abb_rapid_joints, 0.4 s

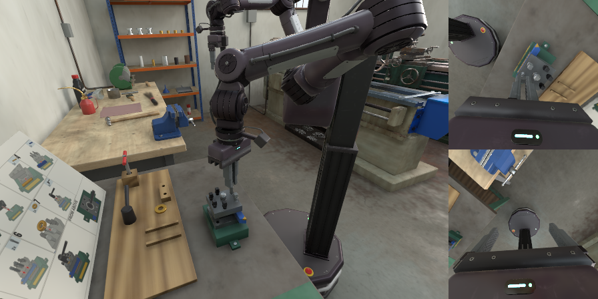R joints 156 3 -125 83 -77 68 157, 443 -20 358, 0 0 -100, 0 -100 0, 110. L joints 44 137 -54 126 -70 25 72, 213 515 135, 0 0 -100, 39 92 0, 9. Torso joints 692. Base. Camera 60 961 481, 31 -83 -47, -94 -34 -3
T_ROB_R: MoveAbsJ [155.6,2.7,-124.6,82.9,-76.8,68.0,156.7], vmax, fine, tool0;
T_ROB_R: g_MoveTo 110.0;
T_ROB_L: MoveAbsJ [43.6,136.7,-53.6,126.2,-70.2,25.2,71.9], vmax, fine, tool0;
T_ROB_L: g_MoveTo 8.9;
Set_torso [692.1];
Set_base [0.0,0.0,0.0];

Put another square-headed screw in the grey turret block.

T_ROB_L: MoveAbsJ [43.6,136.0,-55.3,126.3,-69.0,23.8,72.0], vmax, fine, tool0;
T_ROB_L: g_MoveTo 0.0;
